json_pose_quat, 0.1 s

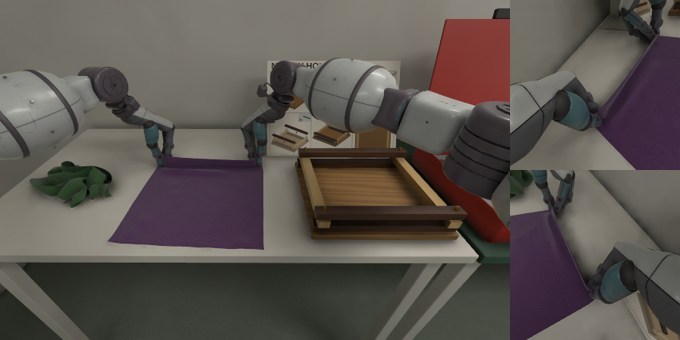R 899 -2 24, -42 1 -91, 70 64 -32, 0, tips 17 48 154, 30 58 153, 6 62 155. L 898 283 25, -21 0 -98, -84 50 18, 0, tips 21 -50 154, 31 -65 155, 6 -63 154. Base. Head 0 35. Camera 269 0 432, 81 0 -58, 0 -100 0
{"right": {"position": [0.899, -0.002, 0.024], "rotation": [0.195, -0.415, -0.884, 0.089], "gripper": 0.000, "thumb": [0.017, 0.048, 0.154], "index": [0.030, 0.058, 0.153], "middle": [0.006, 0.062, 0.155]}, "left": {"position": [0.898, 0.283, 0.025], "rotation": [0.092, 0.496, -0.862, -0.054], "gripper": 0.000, "thumb": [0.021, -0.050, 0.154], "index": [0.031, -0.065, 0.155], "middle": [0.006, -0.063, 0.154]}, "base": [0.000, 0.000, 0.000], "head": [-0.001, 0.619]}

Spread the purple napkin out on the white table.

{"right": {"position": [0.900, -0.002, 0.026], "gripper": 0.019, "thumb": [0.021, 0.028, 0.154], "index": [0.030, 0.084, 0.156], "middle": [0.006, 0.083, 0.155]}, "left": {"position": [0.899, 0.283, 0.027], "gripper": 0.022, "thumb": [0.021, -0.028, 0.154], "index": [0.030, -0.088, 0.155], "middle": [0.006, -0.090, 0.156]}, "head": [0.001, 0.619]}
